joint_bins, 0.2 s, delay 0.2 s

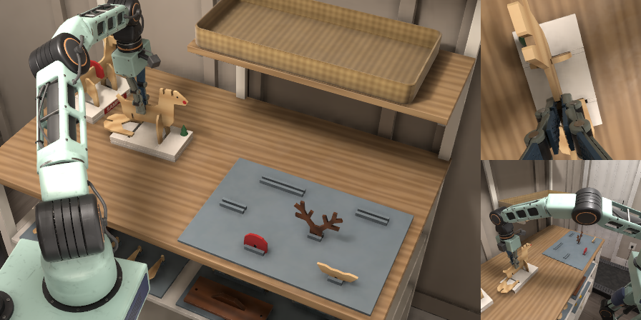R joints -28 66 -38 51 32 73 99, 678 129 936, -1 -8 -100, -99 17 0, 5. Torso joints 395. Base. Camera -719 -496 2085, 72 18 -67, 25 -97 0

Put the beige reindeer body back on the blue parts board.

131 121 132 139 132 121 118 0 128 128 128 128
